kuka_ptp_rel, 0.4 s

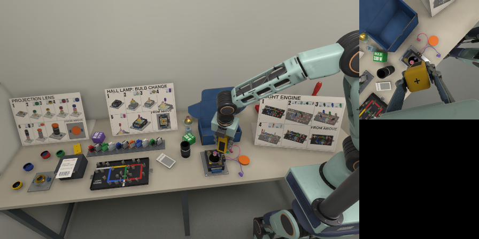R joints -59 22 9 107 -19 54 113, 259 392 207, 17 -11 -98, -56 -83 -1, 41. Torso joints 440. Base. Camera -296 610 896, 73 -3 -68, -10 -99 -5

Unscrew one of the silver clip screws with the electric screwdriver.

GRIP(32.9)
